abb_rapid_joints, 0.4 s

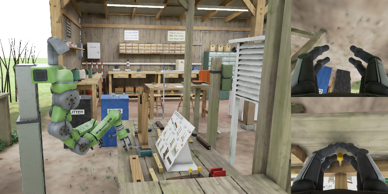R joints -26 -16 46 91 118 131 78, 483 -66 729, 35 -9 -93, 25 97 0, 0, tips 19 -5 146, 18 8 146, -18 16 147, -18 -14 147. L joints 40 -12 16 90 143 91 111, 358 488 548, 12 33 -94, -99 6 -11, 52, tips 19 34 146, 18 -34 146, -18 -34 146, -18 34 146. Torso joints 540. Base. Camera 1 -1515 1364, 38 91 -18, 92 -38 1
T_ROB_R: MoveAbsJ [-26.0,-15.9,45.6,91.4,118.5,130.9,77.6], vmax, fine, tool0;
T_ROB_R: g_MoveTo 0.0;
T_ROB_R: Set_thumb [18.6,-4.9,146.1];
T_ROB_R: Set_index [18.4,8.1,146.3];
T_ROB_R: Set_middle [-18.4,16.1,147.0];
T_ROB_R: Set_ring [-18.4,-13.6,147.2];
T_ROB_L: MoveAbsJ [40.2,-11.9,16.5,89.7,142.9,91.2,111.4], vmax, fine, tool0;
T_ROB_L: g_MoveTo 52.4;
T_ROB_L: Set_thumb [18.7,34.0,146.4];
T_ROB_L: Set_index [18.4,-34.4,146.4];
T_ROB_L: Set_middle [-18.4,-34.4,146.2];
T_ROB_L: Set_ring [-18.4,34.3,146.5];
Set_torso [540.3];
Set_base [0.0,0.0,0.0];

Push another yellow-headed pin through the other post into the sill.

T_ROB_R: MoveAbsJ [-24.1,-11.8,43.2,88.9,120.4,127.3,78.6], vmax, fine, tool0;
T_ROB_R: Set_thumb [18.6,-2.0,144.8];
T_ROB_R: Set_index [18.4,4.5,144.9];
T_ROB_R: Set_middle [-18.4,9.3,145.0];
T_ROB_R: Set_ring [-18.4,-6.8,145.2];
T_ROB_L: g_MoveTo 52.7;
T_ROB_L: Set_index [18.4,-35.1,146.4];
T_ROB_L: Set_middle [-18.4,-35.0,146.2];
T_ROB_L: Set_ring [-18.4,34.0,146.5];
